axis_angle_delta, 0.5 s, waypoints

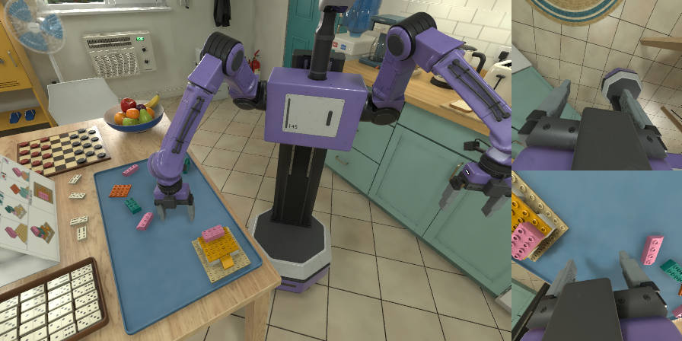R 480 -387 67, -1 1 -100, 20 -98 -1, 81. L 443 407 241, 0 0 -100, 0 -100 0, 94. Base. Camera 1012 -56 720, -78 -12 -62, -18 98 3

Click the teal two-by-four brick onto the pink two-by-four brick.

right position: -4.4 -16.6 -1.2; rotation: -0.02 0.00 -1.00 38.3
left position: -0.1 0.0 0.0
base: 0.0 0.0 0.0
